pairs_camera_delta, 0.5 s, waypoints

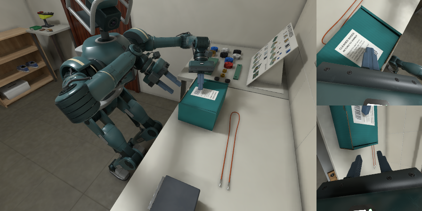R 67 -75 689, 79 57 23, 56 -52 -65, 40. L 199 -86 789, -3 100 -3, -100 -2 9, 0. Base. Camera 582, -4 -76 -64

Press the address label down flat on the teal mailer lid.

R: position x=-1 y=+0 z=-1 | L: position x=-13 y=+8 z=+17 rotation rx=+0.3 ry=-0.2 rz=+0.3 | base forward=+0 left=+0 turn_left=+0.0
